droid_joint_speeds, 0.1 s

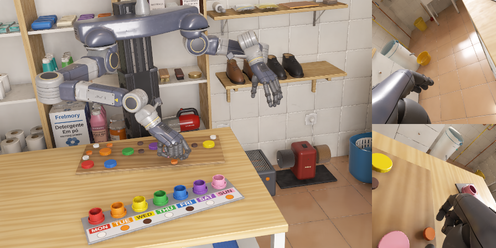R joints 50 87 -98 94 80 -46 9, 541 -147 21, 0 0 -100, 79 61 0, 26, tips 16 18 107, 16 75 108, 6 43 74, -10 40 66, -22 39 59. L joints 71 75 -70 116 61 -85 37, 463 279 112, 0 0 -100, -100 1 0, 96, tips 15 12 123, 21 -106 124, 4 -106 125, -13 -107 122, -28 -104 102. Torso joints 541. Base. Camera 1666 -649 691, -82 41 -40, 47 88 -7

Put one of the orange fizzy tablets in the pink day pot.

[0.00, -0.07, -0.05, -0.04, -0.06, 0.05, -0.02, 0.81, 0.005, 0.060, 0.000, 0.005, -0.059, 0.000, 0.000, 0.000, 0.000, 0.000, 0.000, 0.000, 0.000, 0.000, 0.000, 0.00, 0.00, 0.00, 0.00, 0.00, 0.00, 0.00, 0.00, 0.000, 0.000, 0.000, 0.000, 0.000, 0.000, 0.000, 0.000, 0.000, 0.000, 0.000, 0.000, 0.000, 0.000, 0.000, 0.000, 0.000, 0.000, 0.00]
